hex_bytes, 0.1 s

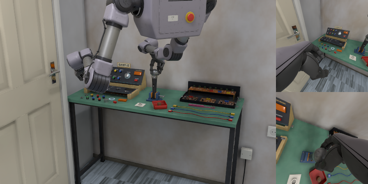R 111 538 2063, -20 96 -18, 71 27 65, 43, tips 15 16 124, 23 75 125, 5 74 125, -12 43 56, -28 40 50. L -268 486 1703, 49 83 25, 44 2 -90, 40, tips 15 -19 124, 23 -74 125, 5 -74 125, -11 -40 66, -27 -37 59. Base. Camera 744, 0 31 95, 100 1 0

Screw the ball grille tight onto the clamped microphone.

7FC8048007FE8ABA7BB51800800800800800800800800800800800800800800800800800800800800800940800800800800800800800800800800800800800800800800800800
